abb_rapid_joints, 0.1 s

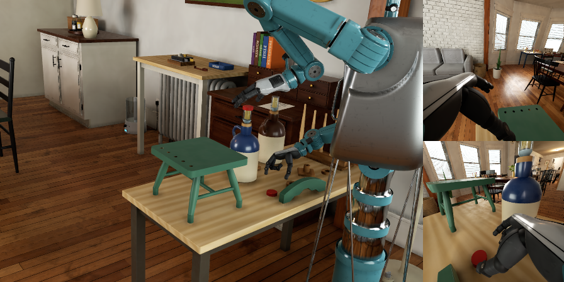R joints 7 21 -29 69 89 -27 -24, 397 -115 75, -8 69 -72, 99 12 0, 47, tips 15 4 124, 15 89 125, 6 44 74. L joints 121 13 -136 144 60 -104 -135, 397 197 439, 71 -9 -70, -18 -98 -6, 96, tips 15 12 123, 21 -106 124, 4 -106 125. Torso joints 381. Base. Camera -229 1414 763, 50 -80 -33, -84 -54 5
T_ROB_R: MoveAbsJ [6.9,21.5,-28.8,69.0,88.7,-27.1,-24.1], vmax, fine, tool0;
T_ROB_R: g_MoveTo 47.2;
T_ROB_R: Set_thumb [14.9,4.3,124.4];
T_ROB_R: Set_index [15.2,89.2,125.3];
T_ROB_R: Set_middle [6.2,43.9,73.9];
T_ROB_L: MoveAbsJ [120.8,13.1,-135.7,143.5,59.7,-103.6,-135.5], vmax, fine, tool0;
T_ROB_L: g_MoveTo 96.0;
T_ROB_L: Set_thumb [15.1,11.9,123.1];
T_ROB_L: Set_index [21.2,-105.6,124.3];
T_ROB_L: Set_middle [4.1,-106.2,125.3];
Set_torso [381.1];
Set_base [0.0,0.0,0.0];

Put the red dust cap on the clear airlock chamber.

T_ROB_R: MoveAbsJ [8.6,14.7,-26.7,58.8,93.5,-27.1,-36.4], vmax, fine, tool0;
T_ROB_R: g_MoveTo 47.1;
T_ROB_R: Set_thumb [14.9,4.4,124.4];
T_ROB_R: Set_index [15.2,89.4,125.3];
T_ROB_R: Set_middle [6.6,43.9,74.0];
